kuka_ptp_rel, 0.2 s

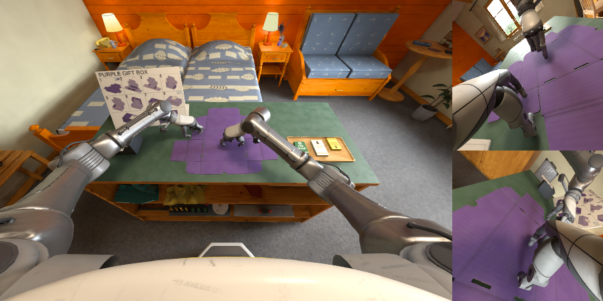R joints 39 23 -39 95 58 -72 -37, 645 -32 16, 15 -1 -99, 7 100 0, 42, tips 12 10 131, 16 91 132, 7 47 80, -10 44 71. L joints 47 40 -45 74 94 -57 -52, 723 175 9, 4 -15 -99, -27 95 -15, 24, tips 15 -23 122, 17 -79 123, 7 -47 80, -11 -43 71. Torso joints 795. Base. Head 0 52. Camera 141 -4 630, 61 0 -80, 0 -100 0

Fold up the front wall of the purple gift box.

R: GRIP(49.2)
L: PTP_REL {A1 0.01, A2 -0.02, A3 0.01, A4 -0.05, A5 0.01, A6 -0.01, A7 -0.03}
L: GRIP(23.2)
